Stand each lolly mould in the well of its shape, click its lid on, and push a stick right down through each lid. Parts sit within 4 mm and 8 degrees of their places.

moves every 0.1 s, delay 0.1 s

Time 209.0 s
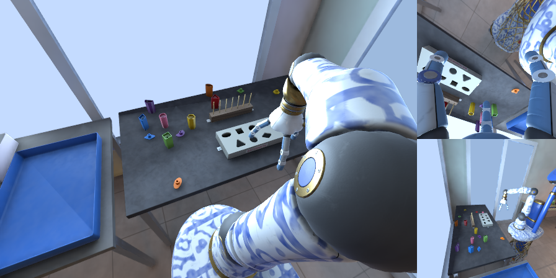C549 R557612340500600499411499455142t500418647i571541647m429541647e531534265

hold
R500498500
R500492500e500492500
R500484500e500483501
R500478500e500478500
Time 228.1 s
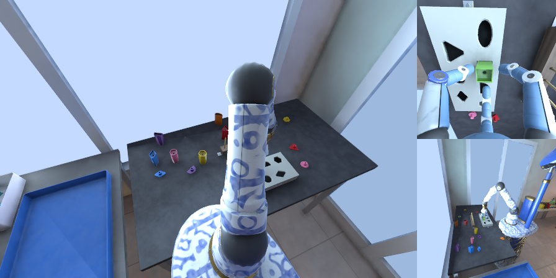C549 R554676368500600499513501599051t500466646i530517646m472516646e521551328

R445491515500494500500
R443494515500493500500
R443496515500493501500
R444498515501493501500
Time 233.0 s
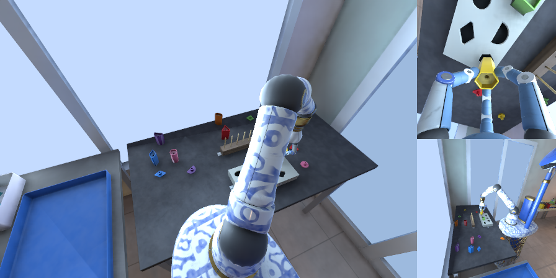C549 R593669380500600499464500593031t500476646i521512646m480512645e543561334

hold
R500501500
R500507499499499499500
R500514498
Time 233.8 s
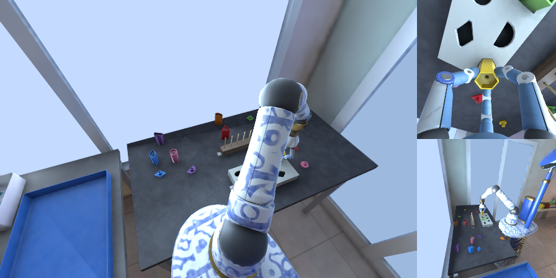C549 R593680379501600498463503593031t500476646i521512646m480512645e545567338

R500509500
hold
hold
Rt500509497i489493495m510494496
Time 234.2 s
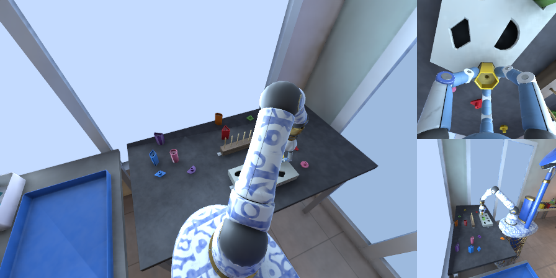C549 R593683380502600498463502593033t500476646i522513646m479512646e546568339

R500499500t500503499i496498499m504498499
Rt500499500i501500500m499500500
Rt500499500i501501500m499501500
Rt500498500i501501500m499501500
R500498500t500498500i502501500m498501500
R500488500t500495500i504502500m496502500
R497478502m496502500
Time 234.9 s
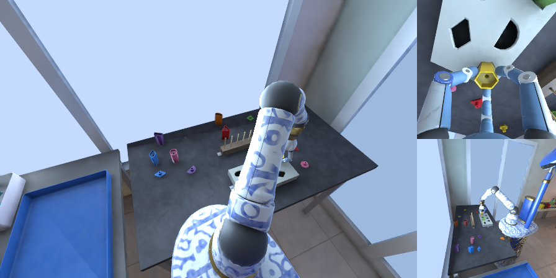C549 R593681379502600498463502593039t500472646i524514646m477514646e545567338

R483475511500501500500m496502500
R468476523500503500500t500498500i502501500
R459477530500504500500
R457478531500505500500
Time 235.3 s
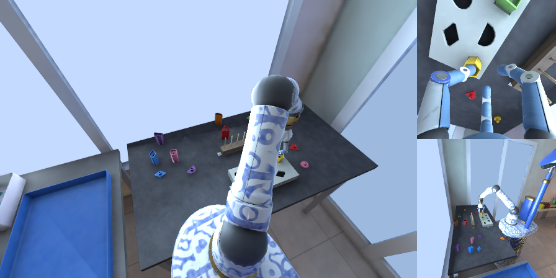C549 R581670388502600498467502594047t500468646i527516646m473516646e537562337

R456478532501506501500m499500501
R455480532501507501500
R454483533500507501500e474506508
R454487534500507501500
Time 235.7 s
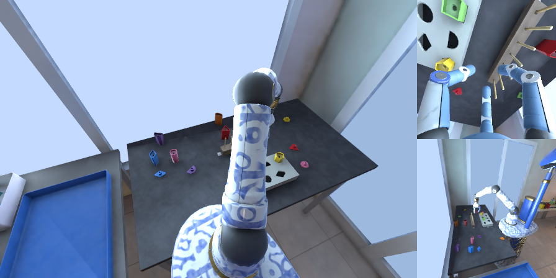C549 R562661403501600499477501597048t500468646i528516646m472516647e525563340

R453492534501507501500
R453497534501507500500
R454507533500507500500
R458518531501506501500
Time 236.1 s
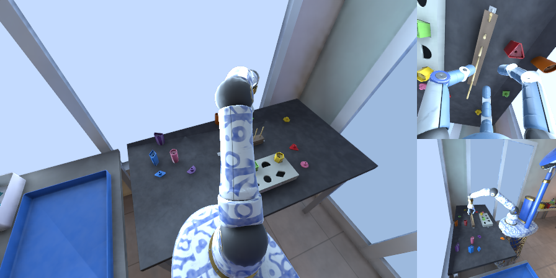C549 R541660418502600499487501599048t500468646i528516646m472516647e516571346

R466527526501504501500
R473533519501503501500
R484530512
R493523506501501500500
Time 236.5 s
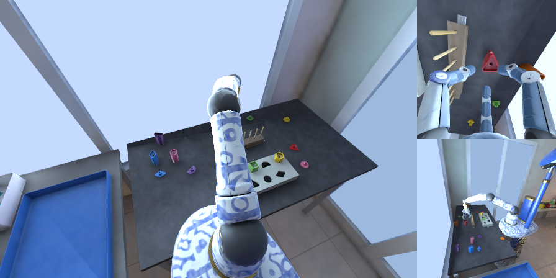C549 R529672426501600499492501600048t500468646i528516646m472516647e513581351

R498512502
hold
hold
hold
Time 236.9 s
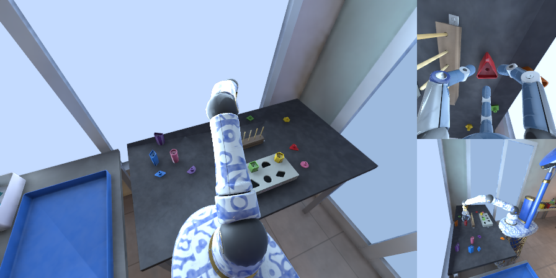C549 R528676428501600500493500600048t500468646i528516646m472516647e512586353

R501509501t500502500i499499500m502499500
R501517502t500503499i496497499m505497498
R501518501t500501500i499499500m501500500
R501515500t500503499i495497498m505497498
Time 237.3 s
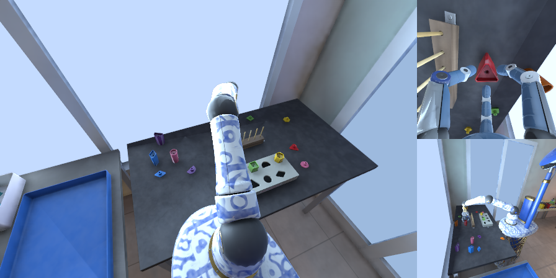C549 R528682428501600500493500600042t500470646i525514646m475514646e513589354

R500509500t500500501i501501501m499501501
Rt500499501
hold
hold
Rt500503500i497499500m503499500
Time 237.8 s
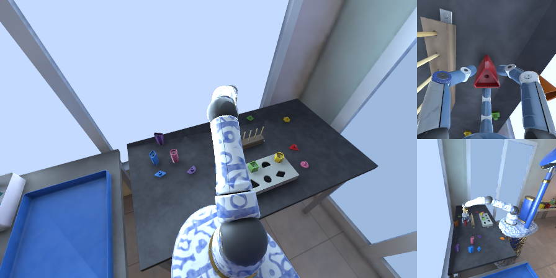C549 R528684428501600500493500600044t500470647i526515647m474515647e513590355

Rt500509500i492496500m508496500
Rt500502499i498499499m502499499
Rt500506498i492495497m508495497
Rt500504500i496498500m504498500
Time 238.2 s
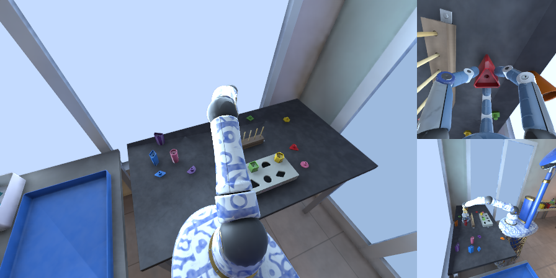C549 R528684428501600500493500600034t500475646i521513646m479513646e513590355

Rt500503501i497498501m502498501
Rt500500499i498499500m501499500
Rt500505497i492495495m508495495
Rt500510495i486491492m514492492
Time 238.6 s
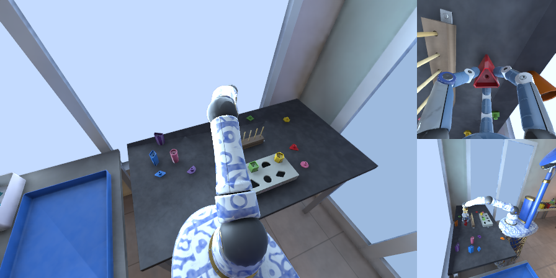C549 R528684428501600500493500600029t500477646i519511647m481511646e513590355

Rt500511495i486492492
R500497500
R500486500
R500472500t500510496
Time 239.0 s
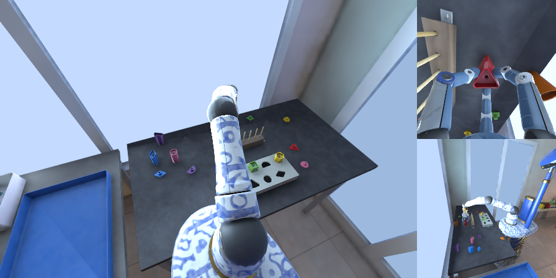C549 R528682428501600500493500600026t500478645i518510645m482510645e513589354

R501461499500499500500
R502454496
R504448487500498500500e497467483
R508446475500496500500e496458476
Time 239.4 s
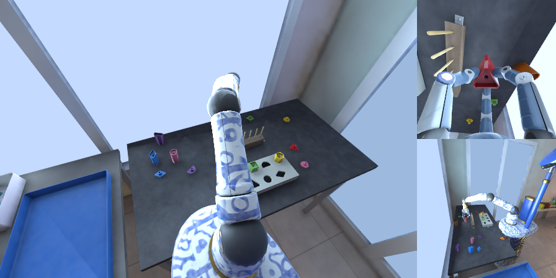C549 R529662425501600500491500600026t500478645i518510645m482510645e512577348

R513454461500495500500
R518465450499494500500
R520478443499494500500
R520489440499494500500
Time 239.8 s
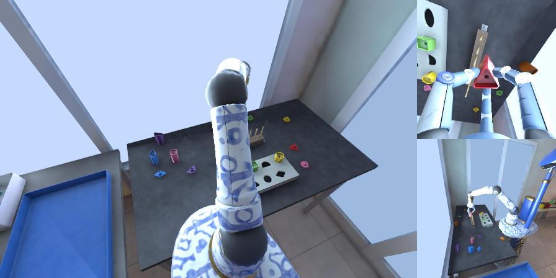C549 R536647405500600501483499598026t500478645i518510645m482510645e513555332

R521497438499494500500
R522503438498493499500
R522510439498493499500
R521516440499493500500
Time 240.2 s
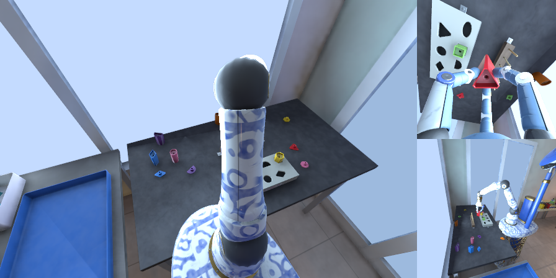C549 R545648378500600501473499596026t500478645i518510645m482510645e518543314

R520521441499494500500
R519526444499495500500
R517531451499496500500
R515534458499497499500
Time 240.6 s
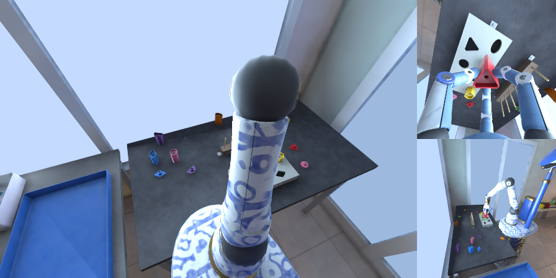C549 R553659354499600501466499594026t500478645i518510645m482510645e523539306

R510529471499498499500
R505521483
R503512492
hold
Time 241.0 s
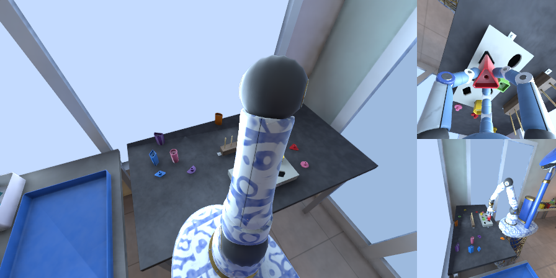C549 R556669345500600500464500593026t500478645i518510645m482510645e526540309

hold
hold
hold
R498507501499500500500
R497516502498500499500
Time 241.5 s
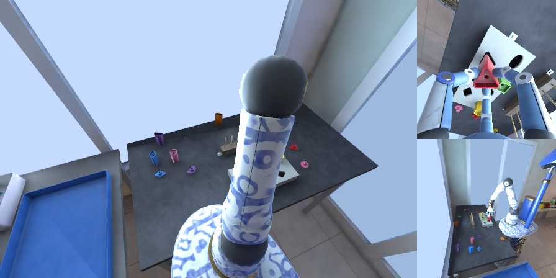C549 R556671345500600500464500593026t500478645i518510645m482510645e526541311

R499522502
R500525501
R500523499e506512520
R500517499
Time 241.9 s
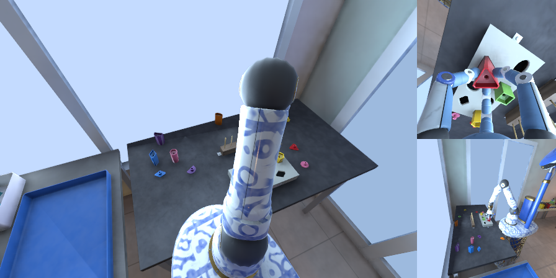C549 R556681346501600498464502593026t500478645i518510645m482510645e528546320

R499509500
hold
hold
hold
Rt500505498i493496497m507497497
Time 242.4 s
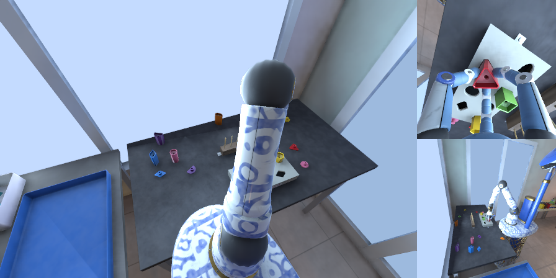C549 R556683346501600498464502593027t500477645i518510645m482510645e529548322

R500499500t500501500i499500500m501500500
Rt500499500i501500500m499500500
Rt500499500i501501500m499501500
Rt500498500i501501500m499501500
R500498500t500497500i502501500m498501500
R500488500t500492500i507504500m492505500
R497478501i508504501m492505501
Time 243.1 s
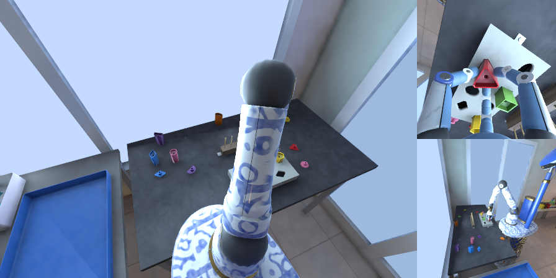C549 R556682346501600498464502593033t500474646i521512646m479512646e528546320

R479480509t500495501i506504501
R459488517m497502501
R448492521i502501500
R446493522500501500500m499501500
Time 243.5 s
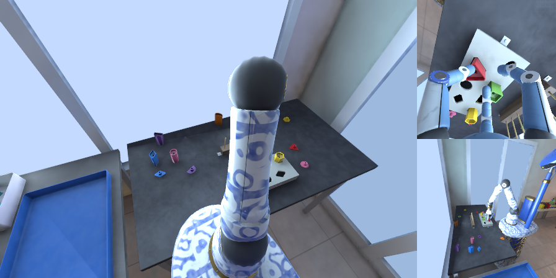C549 R544675351501600498464502593049t500467647i528516647m472516647e517543315

R446494522
R446495523
R445496523501501502500
R445497522
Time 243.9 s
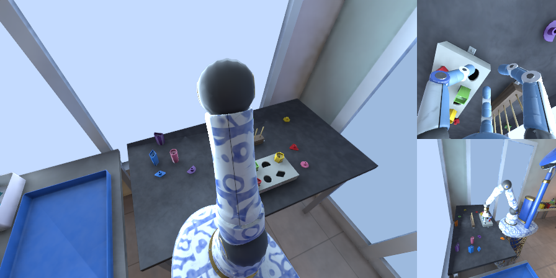C549 R520672361502600498465502594050t500467647i529516646m471517647e505545315

R446498522
R446499522
R445499523501501501500
R446500522e471516505
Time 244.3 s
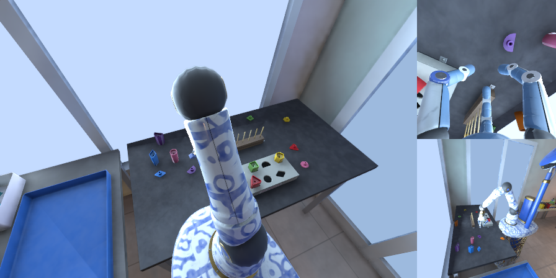C549 R495671371501600499466501594050t500467647i529516646m471517647e493550317

R446502522
R446503522
R450505521
R455507519500501501500
